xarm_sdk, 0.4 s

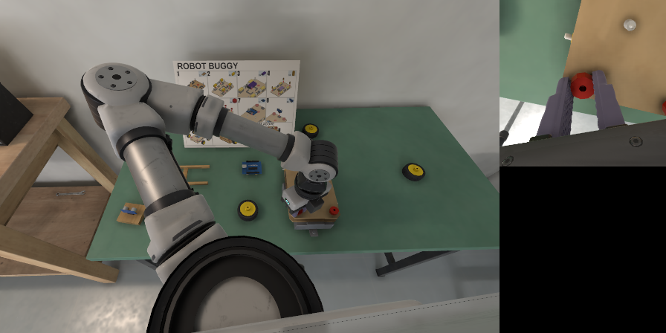R 472 -176 80, 0 0 -100, 37 -93 0, 21. Base. Head -7 54. Camera 242 -9 634, 58 -7 -81, -13 -99 0
arm.set_servo_cartesian([471.7, -176.0, 80.1, 180.0, 0.2, 21.5])
arm.set_gripper_position(164)
base.move(0.0, 0.0, 0.0)
head.move(-7.4, 54.3)

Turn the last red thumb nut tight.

arm.set_servo_cartesian([471.7, -175.6, 79.1, 179.9, 0.2, -27.4])
arm.set_gripper_position(88)
base.move(0.2, 0.1, 0.0)
